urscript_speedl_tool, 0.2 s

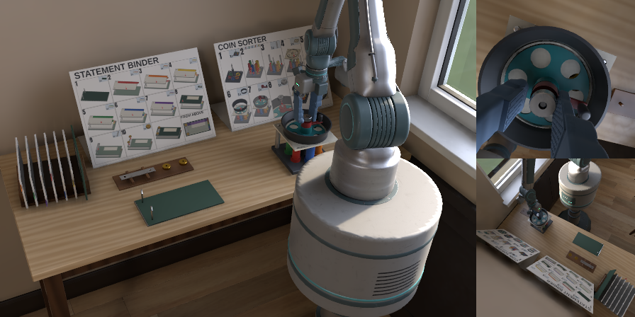R 251 923 1484, 0 100 0, 90 0 44, 32. Base. Camera 1076, 2 59 81, 100 -3 0

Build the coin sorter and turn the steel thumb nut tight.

speedl(in_tool([0.000, 0.000, 0.000, 0.00, 0.00, 0.00]), a=5)
rq_move(152)
set_base([0.000, 0.000, 0.00])
